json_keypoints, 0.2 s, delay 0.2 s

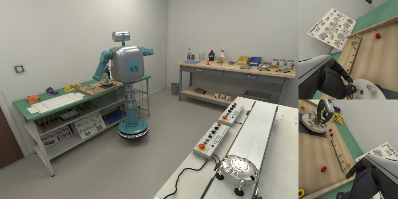R 428 -266 168, 0 0 -100, 71 71 0, 24, tips 15 19 124, 15 74 125, 7 43 74. L 403 92 109, 0 0 -100, -87 50 -1, 0, tips 15 -37 124, 16 -58 125, 6 -44 67. Base. Camera -1754 1025 739, 72 -56 -41, -63 -78 -4
{"right": {"points": [427.7, -265.8, 287.7, 412.4, -281.6, 167.6, 443.7, -250.2, 167.7], "thumb": [15.0, 19.4, 123.9], "index": [15.4, 74.3, 125.4], "middle": [6.7, 43.3, 74.2]}, "left": {"points": [402.3, 92.8, 229.2, 394.2, 97.5, 109.1, 411.5, 87.5, 109.3], "thumb": [14.8, -37.1, 124.3], "index": [16.1, -57.8, 125.2], "middle": [6.4, -43.9, 67.1]}, "base": [0.0, 0.0, 0.000]}

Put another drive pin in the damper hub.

{"right": {"points": [427.5, -265.6, 287.8, 412.2, -281.5, 167.7, 443.6, -250.1, 167.8], "thumb": [15.1, 19.3, 123.9], "index": [15.4, 74.4, 125.4], "middle": [6.6, 43.2, 74.2]}, "left": {"points": [396.3, 94.9, 227.2, 387.4, 99.7, 107.2, 404.7, 89.7, 107.2], "thumb": [15.9, -42.8, 123.5], "index": [16.1, -52.5, 123.5], "middle": [6.3, -43.9, 66.9]}, "base": [0.0, -0.2, 0.000]}
